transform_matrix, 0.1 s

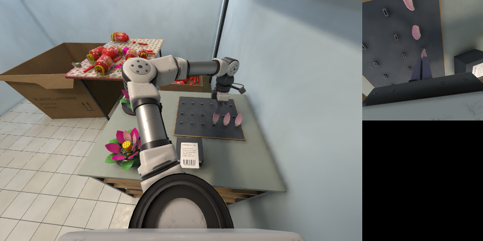R 696 -191 108, -19 2 -98, -98 9 19, 2. Base. Head 0 50. Camera 247 0 568, 64 0 -77, 0 -100 0
matrix: -0.095 -0.977 -0.190 0.696 -0.995 0.093 0.017 -0.191 0.001 0.191 -0.982 0.108; gripper: 0.002
base: 0.000 0.000 0.000
head: 0.000 0.874

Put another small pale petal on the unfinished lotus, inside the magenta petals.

matrix: -0.165 -0.970 -0.179 0.691 -0.986 0.165 0.016 -0.180 0.014 0.179 -0.984 0.159; gripper: 0.000
